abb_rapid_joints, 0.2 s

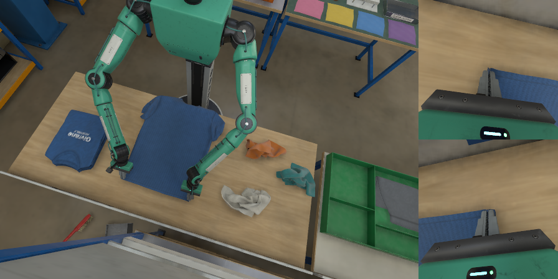R joints 61 20 -97 52 51 -40 54, 776 -189 841, 48 1 -88, 1 -100 -1, 3. L joints 60 23 -92 53 50 -41 50, 778 221 842, 47 1 -88, 2 -100 0, 3. Torso joints 835. Base. Camera 914 281 2123, -38 -4 -93, -29 95 8
T_ROB_R: MoveAbsJ [61.4,20.3,-96.6,52.5,51.2,-40.2,53.6], vmax, fine, tool0;
T_ROB_R: g_MoveTo 3.1;
T_ROB_L: MoveAbsJ [59.5,22.8,-91.6,52.7,50.0,-41.4,50.5], vmax, fine, tool0;
T_ROB_L: g_MoveTo 2.6;
Set_torso [835.1];
Set_base [0.0,0.0,0.0];

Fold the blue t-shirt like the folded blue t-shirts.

T_ROB_R: MoveAbsJ [61.2,19.5,-96.5,50.8,51.8,-39.6,52.6], vmax, fine, tool0;
T_ROB_R: g_MoveTo 5.5;
T_ROB_L: MoveAbsJ [59.3,22.2,-91.5,51.3,50.4,-40.8,49.6], vmax, fine, tool0;
T_ROB_L: g_MoveTo 5.4;
Set_base [0.2,0.0,0.0];
